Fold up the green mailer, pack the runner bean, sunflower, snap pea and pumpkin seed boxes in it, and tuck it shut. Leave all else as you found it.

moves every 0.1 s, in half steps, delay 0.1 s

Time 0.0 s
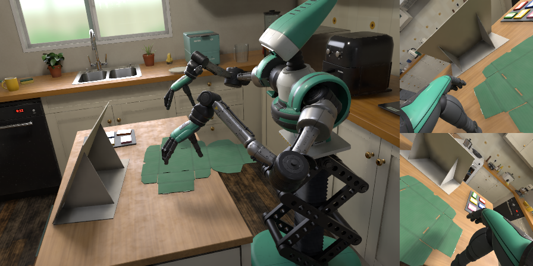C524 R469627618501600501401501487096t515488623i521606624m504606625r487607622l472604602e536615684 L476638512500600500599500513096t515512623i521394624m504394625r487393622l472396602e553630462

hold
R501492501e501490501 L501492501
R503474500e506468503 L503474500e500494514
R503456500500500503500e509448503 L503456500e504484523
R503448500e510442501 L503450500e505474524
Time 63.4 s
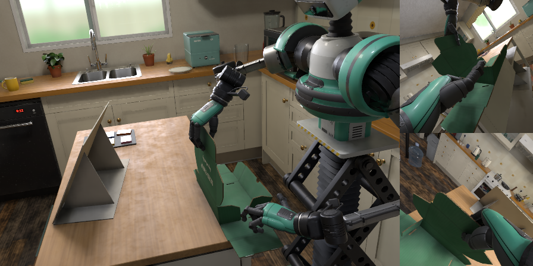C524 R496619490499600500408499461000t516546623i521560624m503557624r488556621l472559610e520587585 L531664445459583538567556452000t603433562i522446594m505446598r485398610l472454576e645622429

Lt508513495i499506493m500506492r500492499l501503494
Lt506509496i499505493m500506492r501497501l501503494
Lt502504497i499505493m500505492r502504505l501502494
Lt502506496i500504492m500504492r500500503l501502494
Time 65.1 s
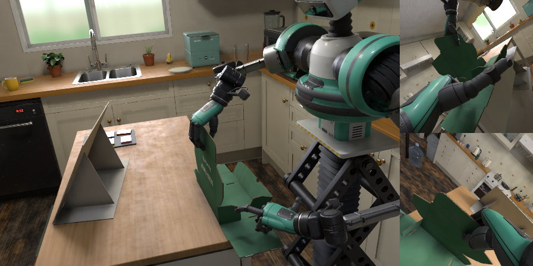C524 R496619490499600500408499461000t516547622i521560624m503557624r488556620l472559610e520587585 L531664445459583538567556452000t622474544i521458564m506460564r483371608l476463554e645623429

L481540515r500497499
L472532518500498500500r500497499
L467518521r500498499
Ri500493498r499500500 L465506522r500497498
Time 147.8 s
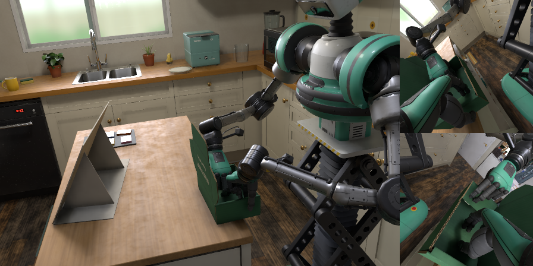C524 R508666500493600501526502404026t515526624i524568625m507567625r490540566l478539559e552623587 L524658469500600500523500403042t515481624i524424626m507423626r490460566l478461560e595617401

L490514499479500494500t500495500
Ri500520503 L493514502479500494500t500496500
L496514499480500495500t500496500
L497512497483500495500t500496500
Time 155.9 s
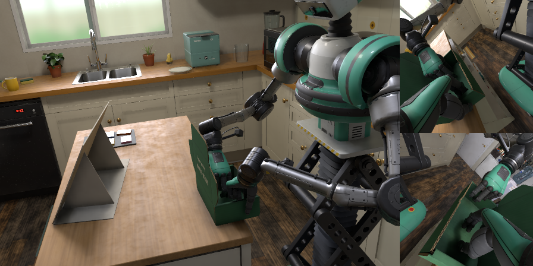C524 R507666499493600499526501403026t515526624i524568625m507567625r490540566l478539559e552623587 L523661465497600492523493403005t515462624i522442625m503443623r489456558l478458551e596616399

Rt500496500i499503500m500504500 Lt499491495i499501498m500501497
Lt499499496i500497498m501497498r501502505l501502502
Ri500502500 Lt499501497i501494499m501494500r500501506l500501502
Lt499504498i501493500m501493501r500503510l501502506
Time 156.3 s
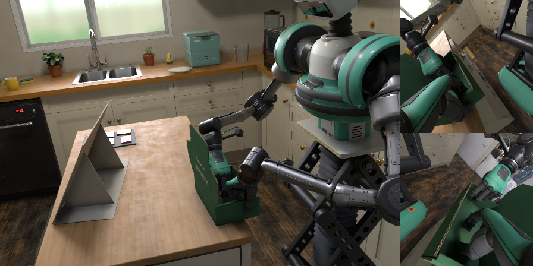C524 R507666499493600499526501403033t515523624i523571625m507571625r490540566l478539559e552623587 L523661465497600492523493403008t515463622i522439623m504440622r491458560l479459552e596616399

Lt499505500i501494502m502493503r499502509l500501504
Lt500507502r500502509
L501512499500500494500t501507503r499500509l500500502
L504520498503498491500t501506503m501499501
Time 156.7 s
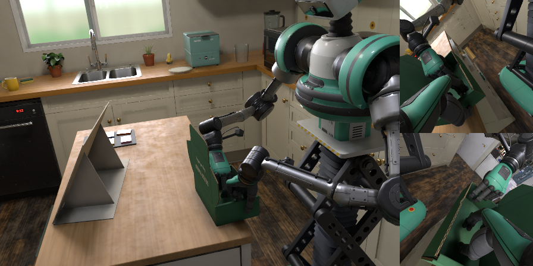C524 R507666499493600499526501403034t515523624i523571625m507571625r490540566l478539559e552623587 L523660465497600492523493403022t514470623i523433625m506433625r490461565l478461557e596616399

L506510500503498491500l500500502
L504496498l500500502
R499492501506500500500 L500470500500500494500r500498507
R502478510 L496442499500498497500r500499506
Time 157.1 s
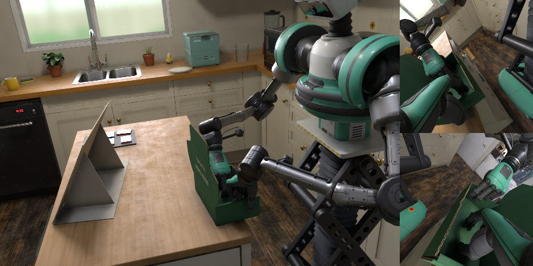C524 R507666499493600499526501403034t515523624i523571625m507571625r490540566l478539559e552623587 L524659465500600493523493403026t515474625i523433625m506433625r490461570l478461559e596616399

R503446511503502497500 L496450499500498497500r500499498
R505416510500506494500 L497478500r500499496
R498412523495512490500 L484484520501498501500r500500497
R491430544495518485500 L465476544502498507500r500500498
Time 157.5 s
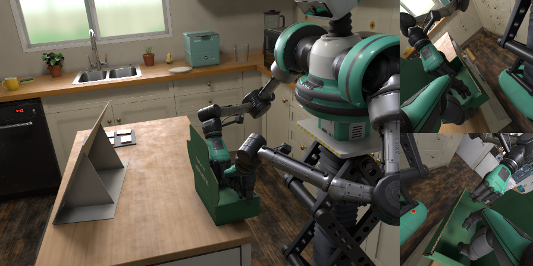C524 R508650502497600501521501402034t515523624i523571625m507571625r490540566l478539559e549620590 L522650466501600494525494403026t515474625i523433625m506433625r490459569l478460559e592615399

R486458564495524482500 L454484561502498510500r500500498
R483482577495530479500 L454506567502498510500
R484494581495532479500 L469536548502498507500r500500498
R484496581495530479500 L488562522
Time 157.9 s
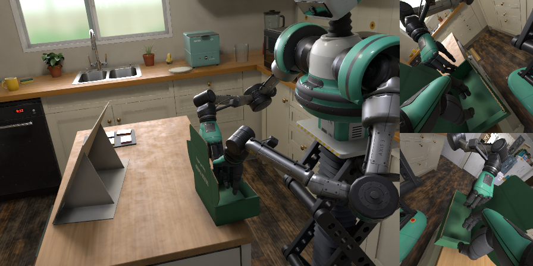C524 R505644518511599496500496400034t515523624i523571625m507571625r490540566l478539559e554616600 L513651479495600495527496404026t515474625i523433625m506433625r490459568l478460559e583619408

R483496580495530479500 L499574504500500503500
R481496578497530480500 L501572499
R474496569495530479500 L500558497r500500499
R465498555492528476500 L500542500
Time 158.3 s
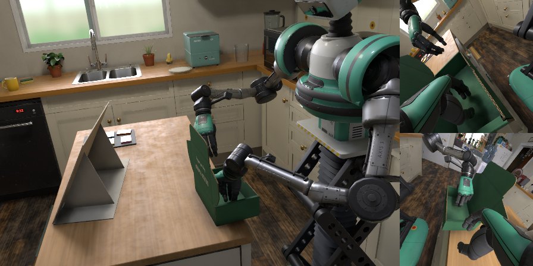C524 R501643534524596488477493403034t515523624i523571625m507571625r490540566l478539559e561611608 L513666479494600495527497404025t515474625i523434625m506433625r490459567l478460559e586622410

R453500535489524476500 L500526500
R440502517488522475500 Li501497502
R429502502486522474500 Li501496502
R426502497486522474500 L501524493i501495502
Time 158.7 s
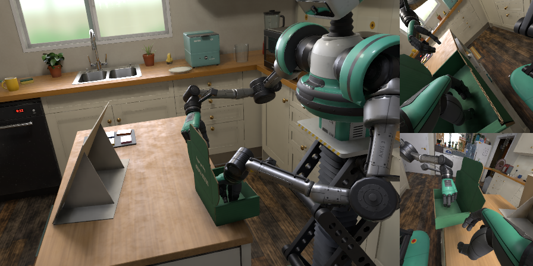C524 R492643539536590475460490409034t515523624i523571625m507571625r490540566l478539559e558612606 L513666480493600496527497404025t514475625i523437624m506433625r490459566l478460559e586622410

R428502495485522475500 Li501493502
R431502495485522475500 Lt501498499
R434502479484522476500 Lt501497500i501492503
R436504457482522478500 Li501491503
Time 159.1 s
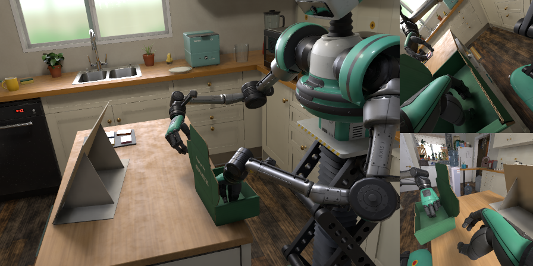C524 R476642536548576456442489419034t515523624i523571625m507571625r490540566l478539559e546614595 L512666480493600496527498404025t515475624i523436624m506433625r490459566l478460559e586622410

R444506434481524482500 Lt501497500
R452504419483524486500 Li501490503
R470504439488516492500 Lt501497499i501489503
R486502474 Li501488503
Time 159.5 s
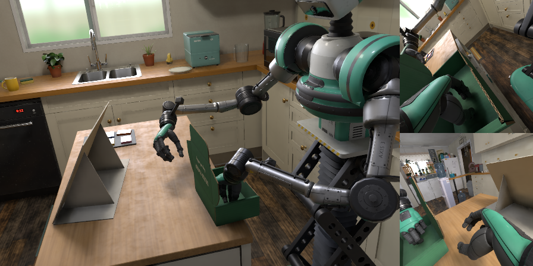C524 R467643521548564440430487430034t515523624i523571625m507571625r490540566l478539559e540616584 L512666480494600497527499404023t515473624i523436625m506433625r490459566l478460559e587622410

hold
Lt500501500i501487503
Li501486503
Lt499502501i502485503
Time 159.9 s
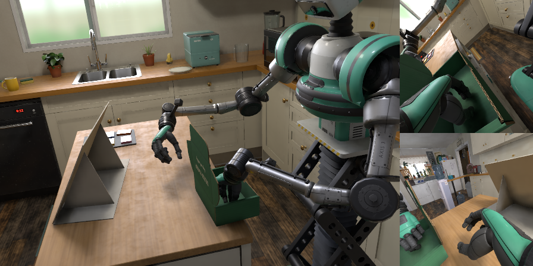C524 R466643521547564440429487431034t515523624i523571625m507571625r490540566l478539559e540616584 L513666480494600497527499404022t516472624i523436625m506433625r490459566l478460559e587622410

R500502486499500499500t500497500i500503500m500503500 Li502484503
R510506454497500497500 Li502484503
R521508437496500496500t500497500 Li502483503
R527504454494502495500 Li502482503
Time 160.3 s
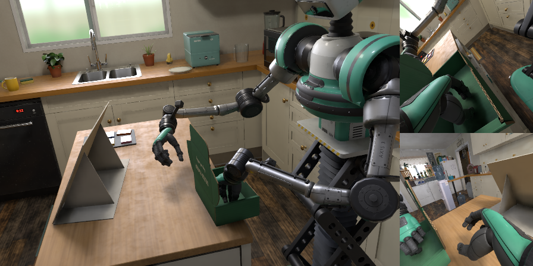C524 R469643513548562438429487431039t515520624i523574625m507574625r490540566l478539559e541618581 L513666480494600497527499404023t515473625i523436625m506433625r490459566l478460559e587622410

R528500485494504495500
R530500509496504496500 Lt500501500i502482503
R530500520497504494500 Li502481502
R533502517498504493500
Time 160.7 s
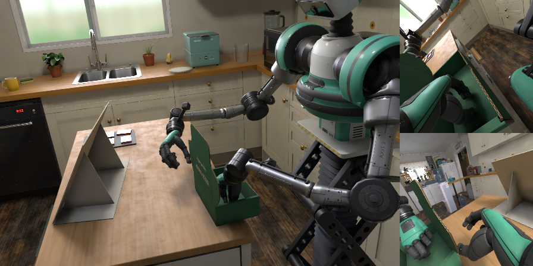C524 R476643512548559435426487434038t515521624i523574625m507574625r490540566l478539559e548622585 L513666479494600497527499404024t515474625i523435625m506433625r490459566l478460559e587622410

R529504510 Li502480502
R517504505t501496500
Rt501494501 Lt500501500i502480503
Rt501493501
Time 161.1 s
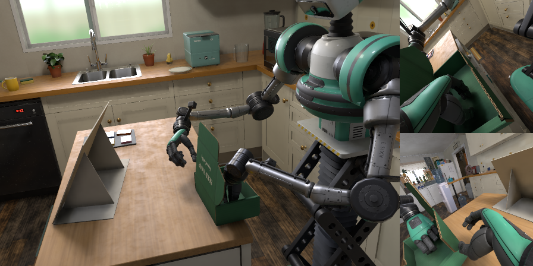C524 R480643514548558434425488434035t514524623i523574625m507574625r490540566l478539559e553623587 L513666479494600497526499404024t515473624i524434625m506433625r490459566l478460559e587622410

R497502500t502491501 Li502480503
Rt502491501 Li502479503
R508500497498504496500t502490501
R524496489496510493500t501490501
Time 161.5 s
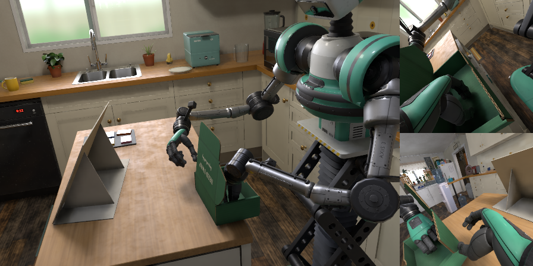C524 R481643513548557434425488435038t515521624i523574625m507574625r490540566l478539559e553623588 L513666479494600497526499404025t515474624i524435625m506433625r490459566l478460559e587622410

R528492479493512490500 Li502478502
R520488467493512487500t502493501
R510490469494508489500 Li502477502
Rt504498501 Li502477502
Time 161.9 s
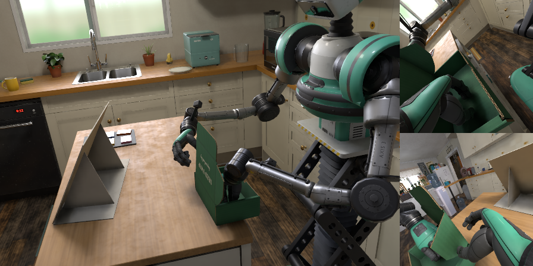C524 R486640508547551427419491442046t513513625i523574625m507574625r490540566l478539559e559625588 L513666479494600497526499404025t515474624i524434625m506433625r490459566l478460559e587622410

R497500494t504501501 Li502477502
Rt504503500 Li502477502
Rt504504500
Rt504505500 Li502476502
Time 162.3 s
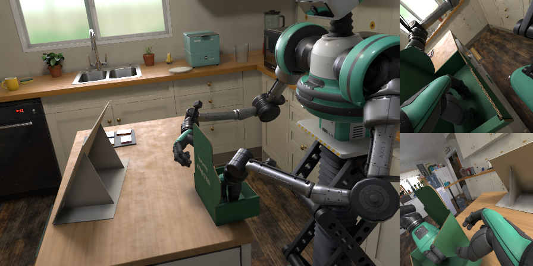C524 R486640508547550427419491442045t515514625i523574625m507574625r490540566l478539559e559626588 L513666479494600497526499404025t515474624i524434625m506433625r490459566l478460559e587622410

Rt503505500
Rt503506500
hold
Rt502505499
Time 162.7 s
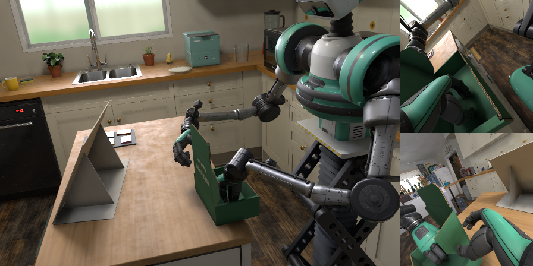C524 R486640507547550427419491442042t516517625i523574625m507574625r490540566l478539559e559626588 L513666479494600497526499404026t515474624i523434625m506433625r490459566l478460559e587622410

Rt501505499
hold
hold
R496508493501504499500t499506500i500495500m500496501 Li502476502
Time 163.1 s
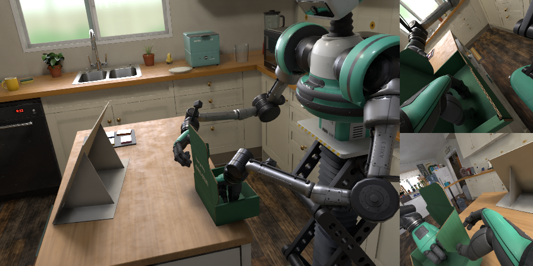C524 R486640507547550427419491442040t516519625i523574625m507574625r490540566l478539559e559626588 L513666479494600497526499404026t515474624i523434625m506433625r490459566l478460559e587622410

R495512487m500496500
R498510484503504497500i500495500m500495500
R500506486503506497500t499501500i500495500m500494500
R500504486500506497500i500495500 Li503475502
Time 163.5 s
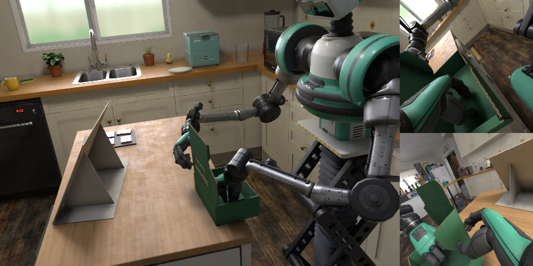C524 R486641505545551427417494445031t516522625i523568625m507569625r490540566l478539559e560626587 L513666479494600497526499404026t515474624i523434625m506433625r490459566l478460559e587622410

R498504484500504497500i500495500m500495500
R498506484503506497500i500495500m500494500
R497506486503506497500i500495500
R495506487i500495500m500495500
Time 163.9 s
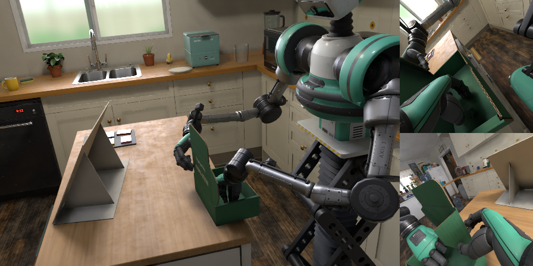C524 R486642502543551425415496448026t514521625i524562626m507562626r490540566l478539559e560627587 L513666479494600497526499404026t515474624i524434625m506433625r490459566l478460559e587622410

R494504489500504497500i500495500m500494500
R491504492501506496500i500495500m500494500
R491504492503506497500i500494500m500494500
R491504495i500494500m500494500
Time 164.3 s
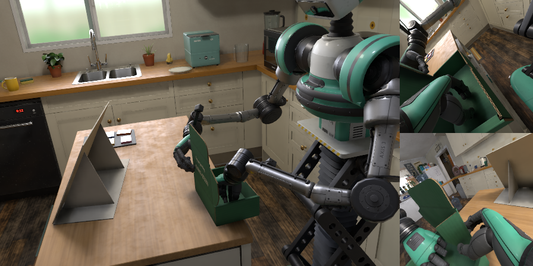C524 R485642500542551425413498450020t514520625i524556626m507555626r490540566l478539559e560627586 L513666479493600497526499404026t515474624i524434625m506433625r490459566l478460559e587622410

R493506496500502497500i500494500
R493506496t501513498i499497498m499497498r500500499l501500499 Li502475502
R494506497503500497500t502526494i498492496m499493495r500500497l501500498
Rt504537487i497488492m498488491l501500497
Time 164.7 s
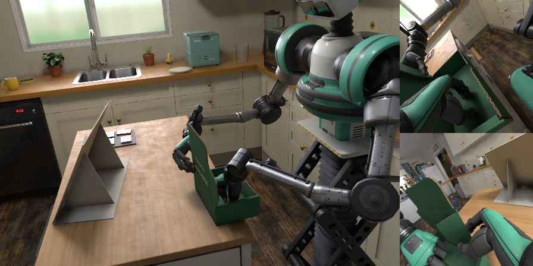C524 R485643499543550425413500451008t515527624i523551625m506549624r490540565l479539559e559627585 L513666479493600497526499404026t515474624i524433625m506433625r490459566l478460559e587622410

Ri497486492r500500497 Li502475501
Rt503529488i495483492m498487493r500500497l501501497 Li502475501
Ri494484493r500500497
Rr500500497l500501498
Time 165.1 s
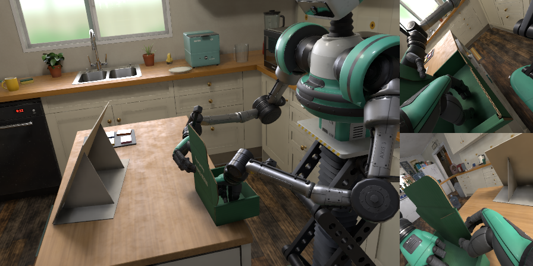C524 R485643499542551425413500451002t516531624i525549624m506547623r490540562l479540555e559627585 L513666479494600497526499404026t515474624i524433625m506433625r490459566l478460559e587622410

Rt502530487r500500497l500500498 L500524500
L503514497
Rr500501497l500501498 L503506494
R487502496 L491504495i503480501
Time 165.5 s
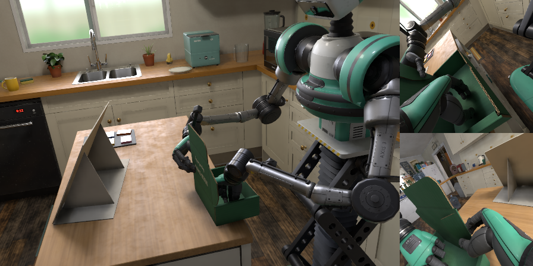C524 R484643499542551425413500451002t516531624i524549624m506546623r490540559l479540553e559627586 L513665478494600496526498404032t515474624i524421627m506433625r490459566l478460559e587621409

R477502492500502500500 L477506489496502499500i502489500
R466502487500504500500r500501499l500501499 L461506483497504500500i501498501
R454502482500506500500 L451506476497504500500i499505501
R448502482500506500500 L445506473497504500500i498511501
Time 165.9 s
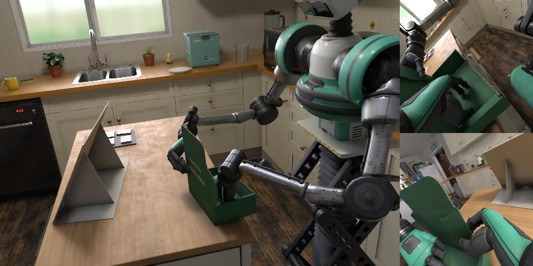C524 R477643497540551424412500453001t515531623i524549624m506547623r490541557l478542551e554626582 L506665475494600496524498403037t515474624i527410627m506433625r490459566l478460559e582620410

R448502482500506500500m499487492r500501499 L444506472497506500500i497516500
R448502482500506500500 L444506472497506500500i497518499
R448502482500506500500 L444506472497506500500i497519498
R448502482500506500500t501530487r500501499 L444506472i498517497
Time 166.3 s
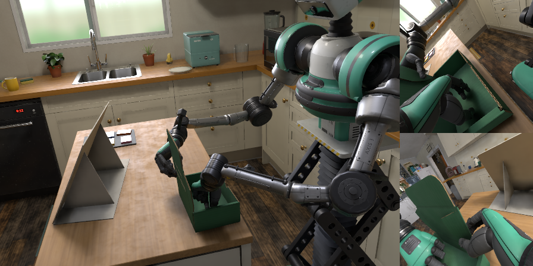C524 R467644493538550422410500457001t516531624i524549624m505546623r490542556l478542551e547624575 L494665470494600497520498402030t515474624i524425627m506433625r490459566l478460559e573618414

R450502483500506500500 L447506472497504500500i499514497
R460500487 L455504477497506500500i499510498
R471500490501504501500 L468502484
R486500495 L484500491i500502499
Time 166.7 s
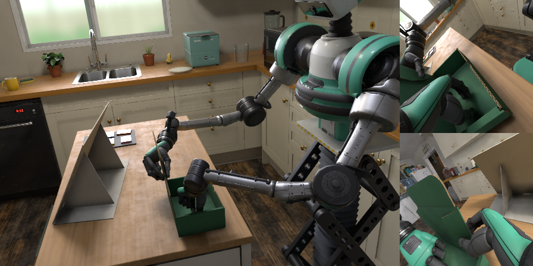C524 R458644490535550421409500460001t516531624i524549624m505546623r490543556l478542551e541621569 L484666466494600496517497401023t515474624i523439624m506433625r490459566l478460559e566615417

R496502499 Li500499500
L500500500500500500500i500498500
Li501495501
Li501494502
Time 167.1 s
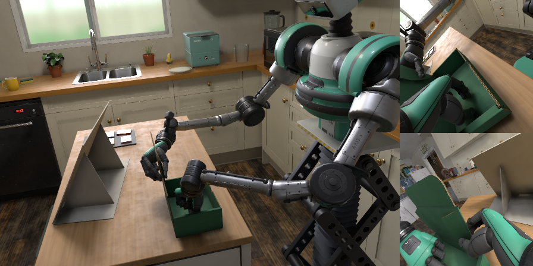C524 R457644490534551421408500460001t516531624i524549624m505546623r490543556l478542551e540621569 L484666465494600496517497401023t515474624i523438624m506433625r490459566l478460559e566615417

Li501494502
Rt500530487i495486493m499488491 Li501494502
B500499501
Li500495501 B500495502
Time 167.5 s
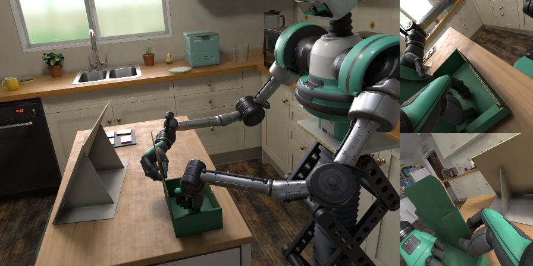C524 R457644490534551421408500460001t516531624i526548624m506546623r490543556l478542551e540621569 L484666465494600496517497401025t515474624i524434625m506433625r490459566l478460559e566615417

Ri494488494 Li500495501 B499489504
B499483507
B499478509
B498473511
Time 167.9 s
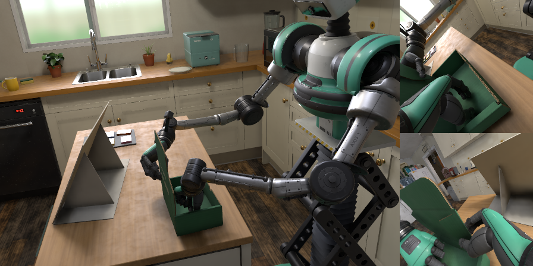C524 R457644493536551422409500458001t515531624i526548624m506546623r490543556l478542551e538621575 L484666469494600496519497402026t515474624i523432626m506433625r490459566l478460559e566615423

B498468513
Li501497500 B498463515
Li501497500 B497459517
B497455518
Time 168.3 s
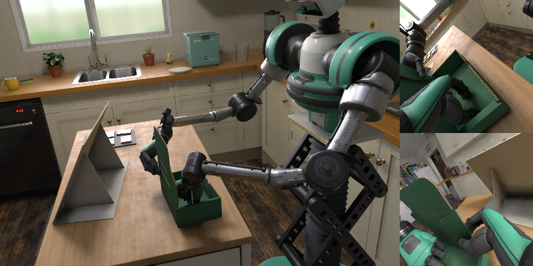C524 R455644502539551423411500454001t515531624i526548624m506547623r490543556l478542551e533621587 L483666480494600496523497403027t515474624i524432625m506433625r490459566l478460559e568615437

B497451520
Li501498500 B497447521
Li501499500 B497445522
B497443523
